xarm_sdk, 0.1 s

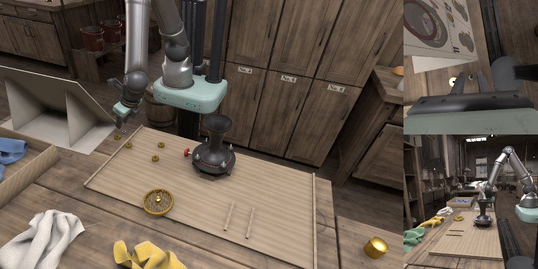R 400 -69 45, -2 -42 -91, -100 5 0, 28. Camera 1011 462 610, -74 -24 -62, -36 93 6
arm.set_servo_cartesian([400.4, -68.6, 45.1, 179.7, -24.9, -92.5])
arm.set_gripper_position(217)

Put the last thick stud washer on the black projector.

arm.set_servo_cartesian([400.4, -68.6, 41.1, 179.7, -24.9, -92.6])
